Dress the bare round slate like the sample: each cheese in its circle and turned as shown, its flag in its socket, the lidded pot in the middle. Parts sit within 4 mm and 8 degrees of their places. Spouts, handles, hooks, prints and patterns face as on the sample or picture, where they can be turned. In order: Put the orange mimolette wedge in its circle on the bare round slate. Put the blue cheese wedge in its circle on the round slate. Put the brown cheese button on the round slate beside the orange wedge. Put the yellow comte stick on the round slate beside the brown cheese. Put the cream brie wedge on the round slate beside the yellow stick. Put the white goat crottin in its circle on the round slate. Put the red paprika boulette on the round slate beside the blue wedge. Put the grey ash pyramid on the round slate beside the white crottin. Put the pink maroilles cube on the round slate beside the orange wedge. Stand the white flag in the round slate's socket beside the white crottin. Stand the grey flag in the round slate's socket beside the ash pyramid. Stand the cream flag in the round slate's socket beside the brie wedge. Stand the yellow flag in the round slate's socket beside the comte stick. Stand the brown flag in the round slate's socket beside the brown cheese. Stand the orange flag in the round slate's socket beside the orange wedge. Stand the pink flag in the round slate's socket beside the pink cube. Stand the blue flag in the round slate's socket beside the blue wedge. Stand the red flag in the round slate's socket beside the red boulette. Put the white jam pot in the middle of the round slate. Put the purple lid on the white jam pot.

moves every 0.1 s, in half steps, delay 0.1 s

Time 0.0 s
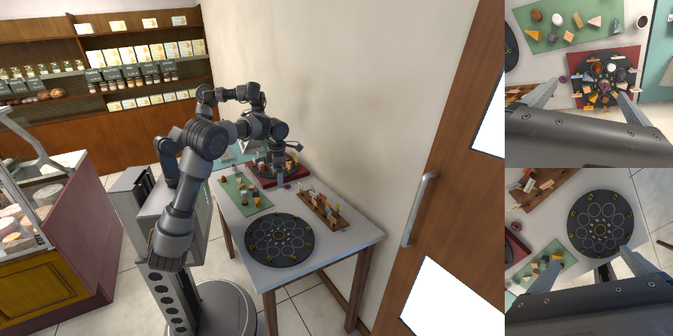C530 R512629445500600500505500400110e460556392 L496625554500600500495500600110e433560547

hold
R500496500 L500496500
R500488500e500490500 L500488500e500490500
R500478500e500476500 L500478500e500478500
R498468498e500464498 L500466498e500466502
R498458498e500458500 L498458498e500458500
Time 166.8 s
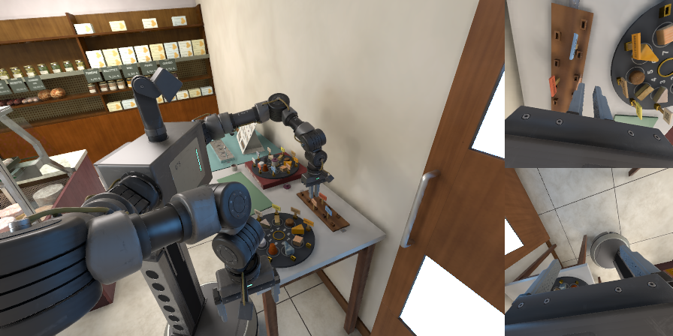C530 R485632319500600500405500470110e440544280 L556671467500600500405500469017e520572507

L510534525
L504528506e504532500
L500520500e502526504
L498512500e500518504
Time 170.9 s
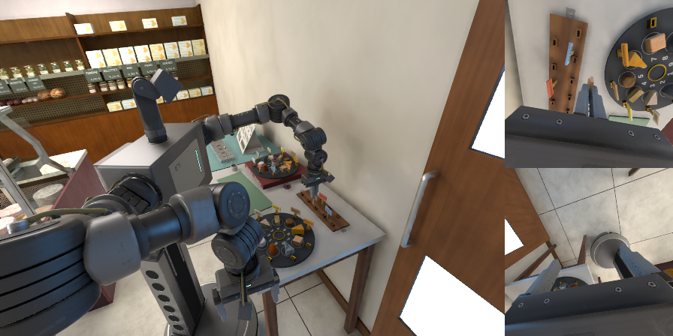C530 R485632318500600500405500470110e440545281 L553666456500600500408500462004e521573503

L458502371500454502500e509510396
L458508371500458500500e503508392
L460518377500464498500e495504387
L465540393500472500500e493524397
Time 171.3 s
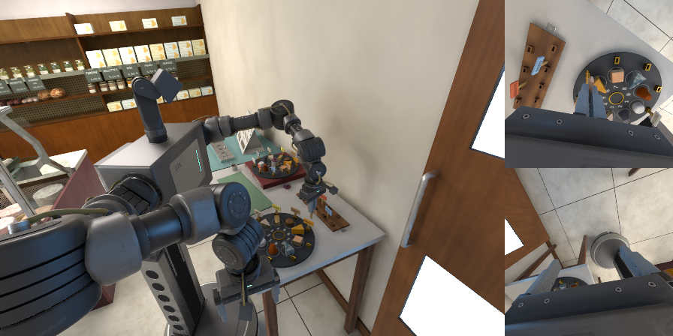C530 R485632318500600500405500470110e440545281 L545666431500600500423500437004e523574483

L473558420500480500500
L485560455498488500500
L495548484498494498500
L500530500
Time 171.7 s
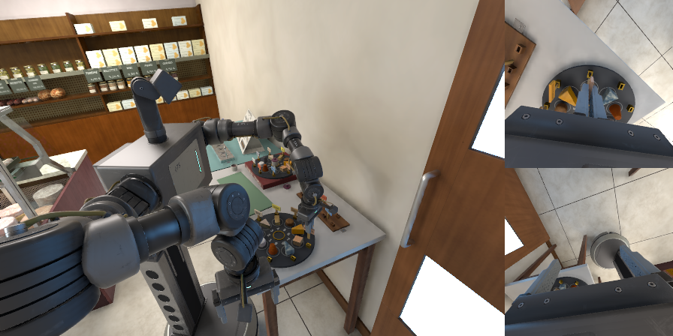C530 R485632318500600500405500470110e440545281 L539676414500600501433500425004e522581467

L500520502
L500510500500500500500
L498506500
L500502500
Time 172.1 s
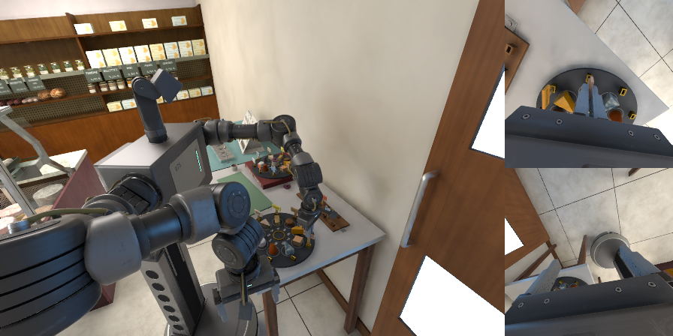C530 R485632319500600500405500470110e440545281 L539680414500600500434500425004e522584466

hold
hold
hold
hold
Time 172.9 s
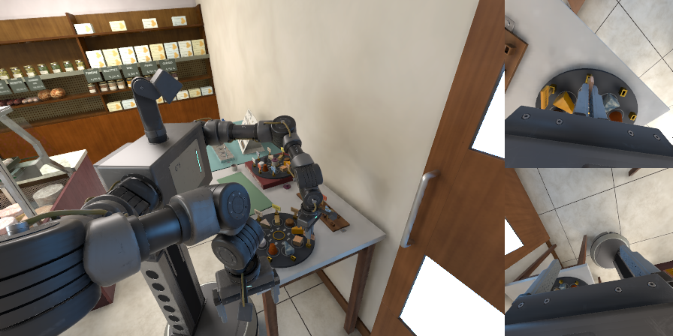C530 R485632318500600500405500470110e440545281 L539682414500600500434500425004e522585466

L500510500
L502512500
L500512500
L500512500
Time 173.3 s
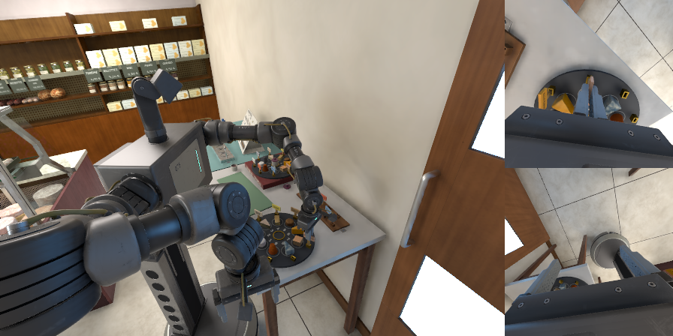C530 R485632318500600500405500470110e440545281 L539684414500600500434500425004e522587465

L500512500
L500510500
hold
hold
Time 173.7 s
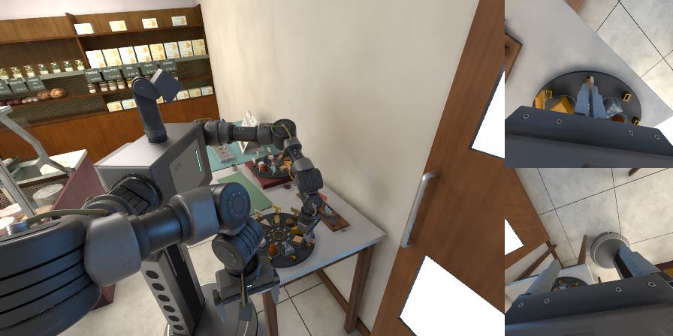C530 R485632318500600500405500470110e440545281 L539686414500600500434500425004e522588465

hold
L500498500500500500513
hold
hold
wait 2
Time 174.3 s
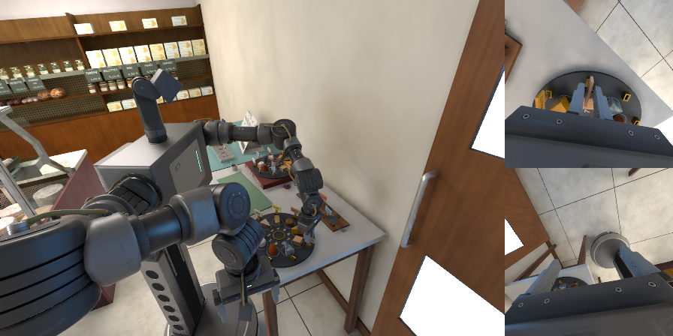C530 R485632318500600500405500470110e440545281 L539686414500600500434500425017e521588465

hold
hold
hold
hold
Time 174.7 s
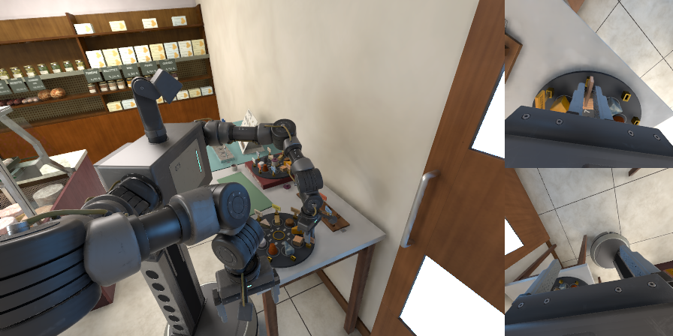C530 R485632318500600500405500470110e440545281 L539686414500600500434500425017e521588465

L500498502
L500486502
L500468502
L505440508500504500500
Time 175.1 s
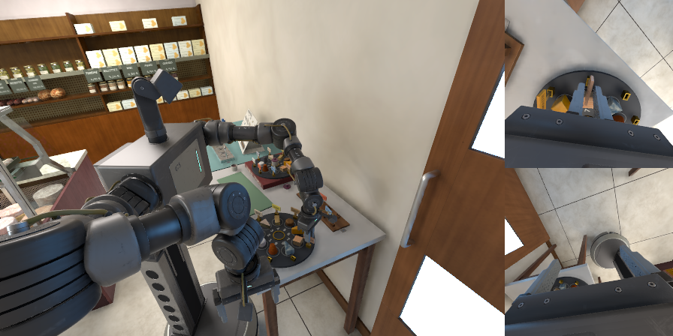C530 R485632318500600500405500470110e440545281 L539683414500600500434500425017e522586466

L517420521500510500500
L539428551500520500500
L561456580500530502500
L575482601500540502500
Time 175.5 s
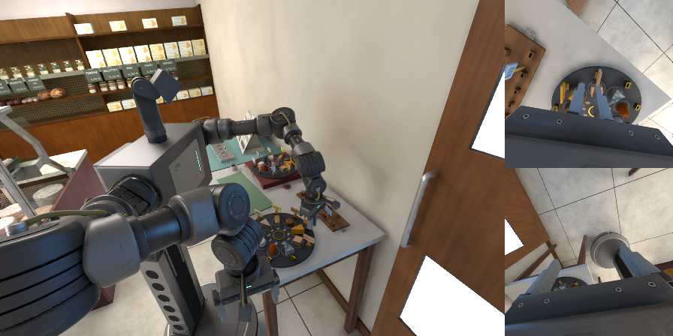C530 R485632318500600500405500470110e440545281 L544671420500600500427501431017e522578470

L579494605500548500500
L579500605500548500500
L577502603500544500500
L572510593500534500500
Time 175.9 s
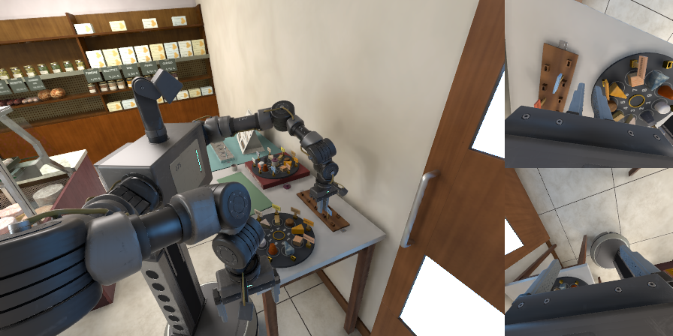C530 R485632319500600500405500470110e440545281 L560670441500600500410500457017e523574482

L561522580500526500500
L539534551500514500500
L517536523500506498500
L502528504e502528502
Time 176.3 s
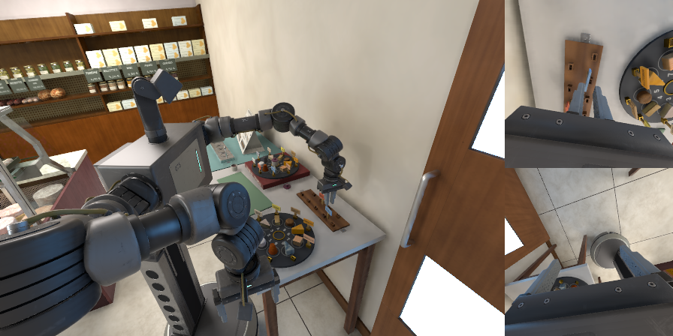C530 R485632319500600500405500470110e440545281 L570674455499600500404499471017e523577486

L500518500e502526504
L498510498500500500500e502518502
L500508500e502514502
hold
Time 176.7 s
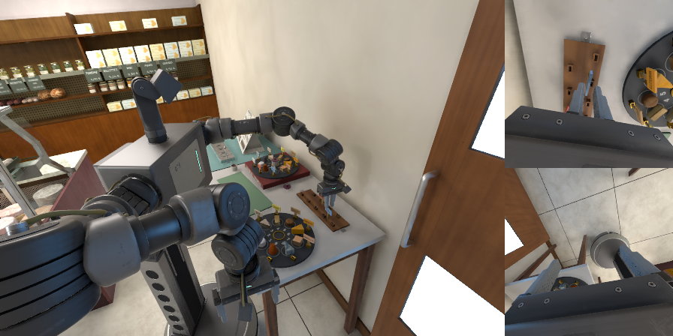C530 R485632318500600500405500470110e440545281 L570678455500600500404500472017e524582487

hold
hold
hold
L498506498
L500514500
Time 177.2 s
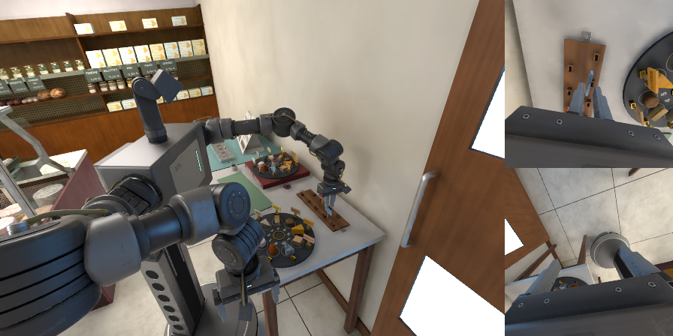C530 R485632318500600500405500470110e440545281 L570678455500600500404500472017e524583487

L500528500
L502536500
L500532500
L500522500
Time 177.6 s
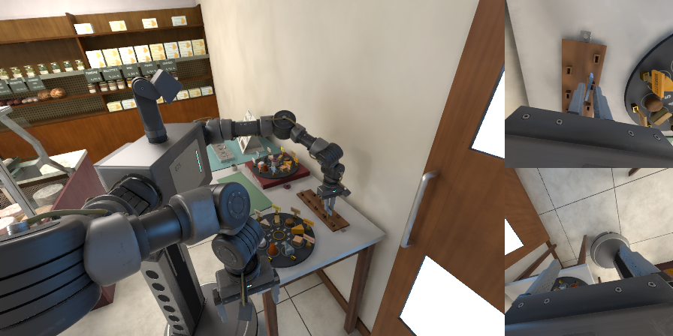C530 R485632318500600500405500470110e440545281 L570683455500600500404500472017e524586486

L500510500
hold
hold
L500500502500500500493
hold
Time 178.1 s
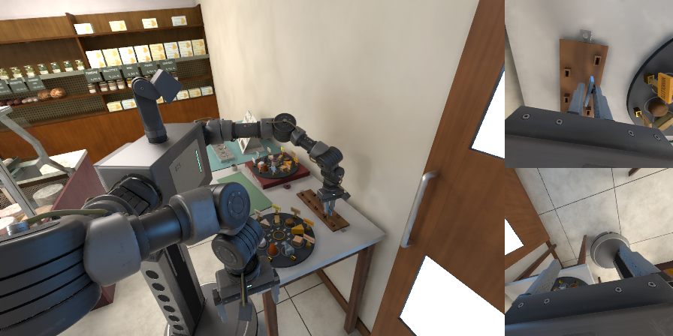C530 R485632318500600500405500470110e440545281 L570686455500600500404500472017e524589485

hold
L498500500500500500496
hold
L500500500500500500497
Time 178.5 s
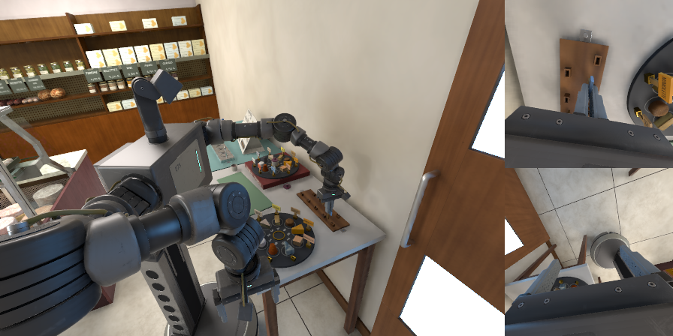C530 R485632318500600500405500470110e440545281 L570686455500600500404500472004e524589485

hold
hold
L500500500500500500504
hold
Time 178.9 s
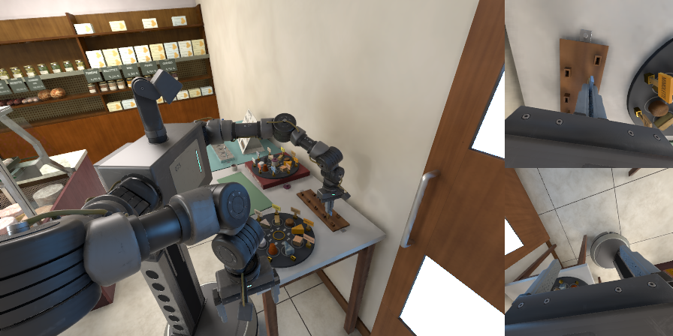C530 R485632318500600500405500470110e440545281 L571686455500600500404500472004e524589485

hold
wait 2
L500484500
L498466500
L494432494500498500500
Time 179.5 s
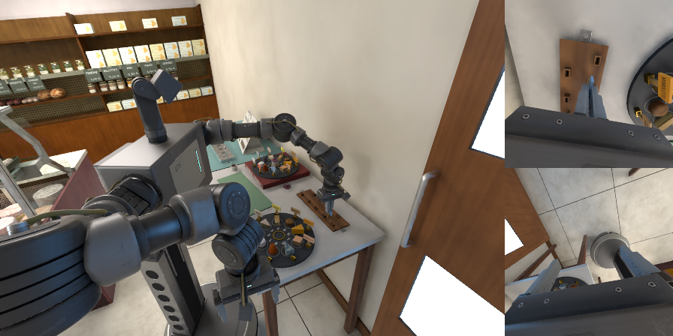C530 R485632318500600500405500470110e440545281 L570686455500600500404500472004e524588485

L483412483500496500500
L461412455500490500500
L435432430500484502500
L420460410500478502500
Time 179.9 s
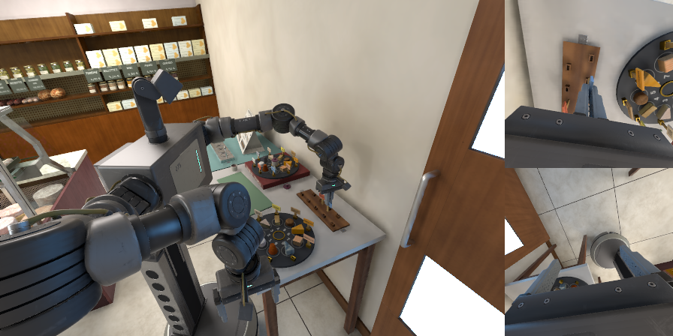C530 R485632319500600500405500470110e440545281 L567671451500600500405500469004e523578488

L412482402500472502500
L410494400500468500500e499498454
L411500398500464500500e496492440
L410500400500464500500e493492427
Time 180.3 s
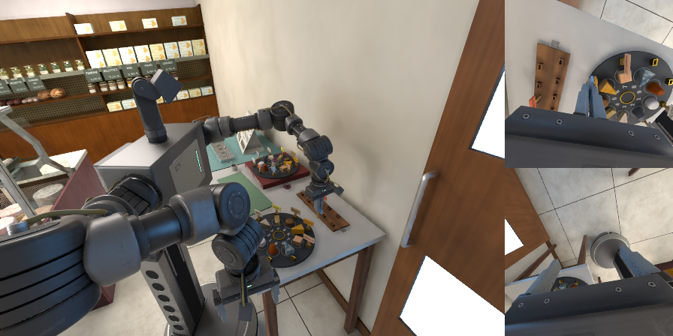C530 R485632318500600500405500470110e440545281 L550665432500600500412500452004e523574483

L408502400500464500500e489492421
L410506400500468500500e485496417
L414518402500474502500e484512415
L425540417500480502500e485536423
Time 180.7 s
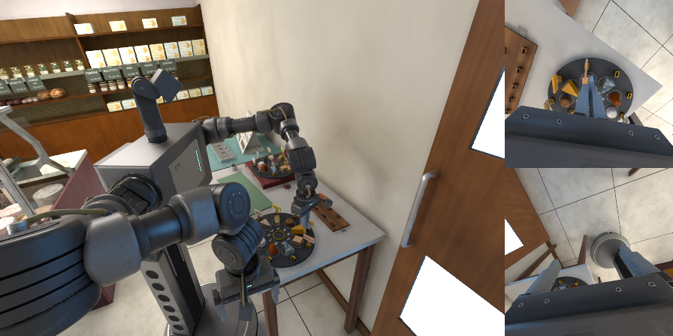C530 R485632318500600500405500470110e440545281 L533666412501600500426501433004e521573467

L442560438500484500500e488548439
L466560464
L487546487498496500500
L500530500
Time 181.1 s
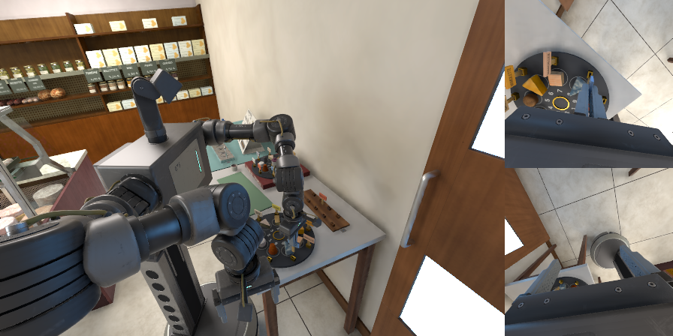C530 R485632318500600500405500470110e440545281 L520675399500600501434501425004e518581454

L500520502
L500512500
hold
L500502500
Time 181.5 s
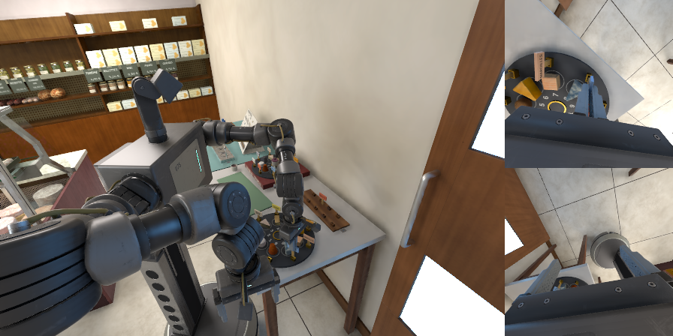C530 R485632318500600500405500470110e440545281 L520680399500600500435500424004e518585454

hold
hold
hold
hold
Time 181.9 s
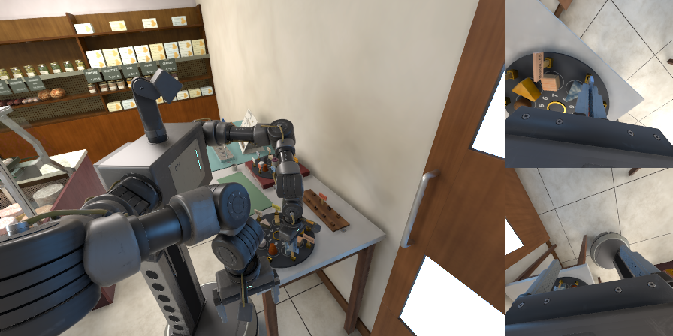C530 R485632318500600500405500470110e440545281 L520680399500600500434500424004e518585454

L500502500
L502506502
L502510502
L502510502
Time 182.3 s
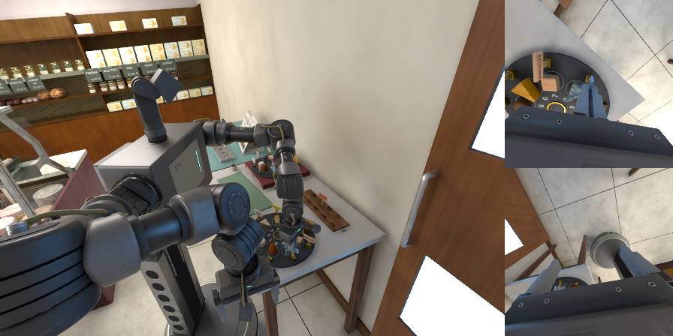C530 R485632318500600500405500470110e440545281 L521681399500600500434500424004e518585454

L500512502
L498512502
L498514500
L500512500
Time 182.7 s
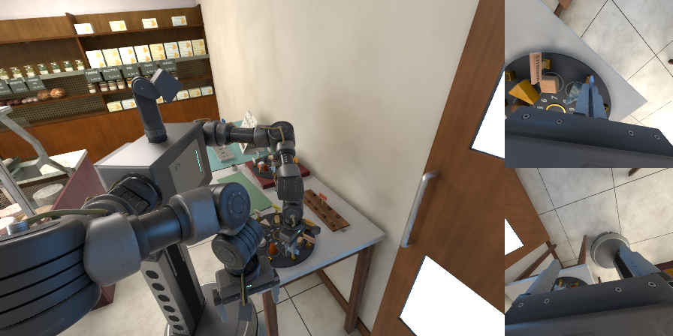C530 R485632318500600500405500470110e440545281 L521684399500600500434500424004e518587454

L500512500
L500508500
hold
hold
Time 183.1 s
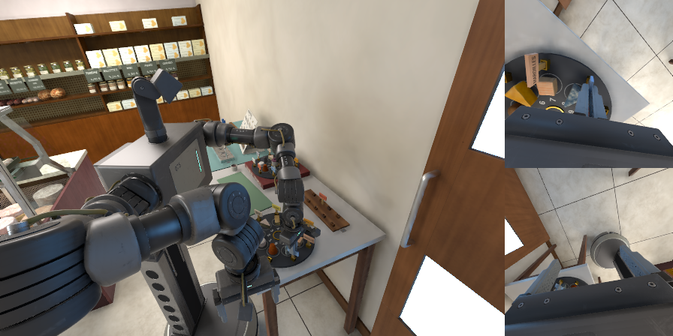C530 R485632318500600500405500470110e440545281 L521686399500600500434500424004e518588453

L500500500500502500513
hold
hold
hold
hold
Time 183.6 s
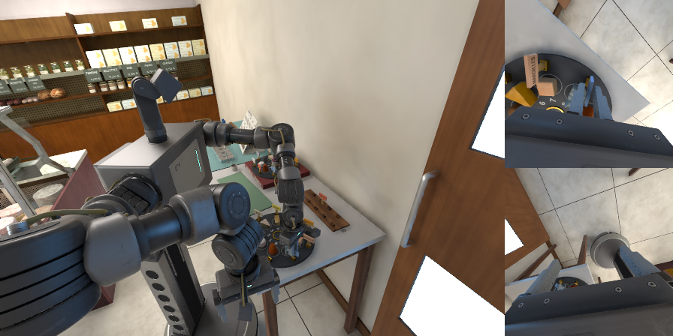C530 R485632318500600500405500470110e440545281 L521686399500600500434500425017e518588453

hold
L500484502
L502464504
L507432513
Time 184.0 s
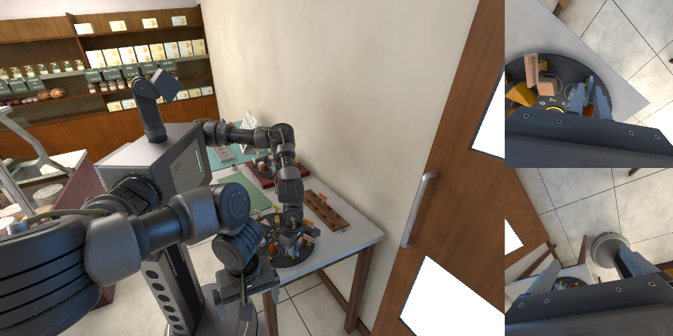C530 R485632318500600500405500470110e440545281 L521685399500600500434500425017e518588453

L516416529500502500500
L538428563500506500500
L556460596500508500500
L569486615500510500500
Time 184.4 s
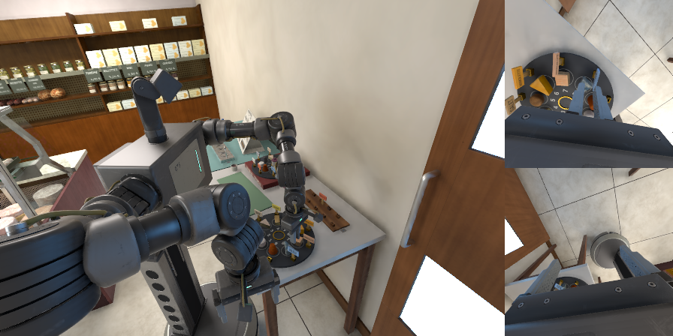C530 R485632318500600500405500470110e440545281 L524671405500600500433500426017e520577461

L572496621502514500500
L572500621502516502500e506482595
L570500617500518500500
L570498617500518500500
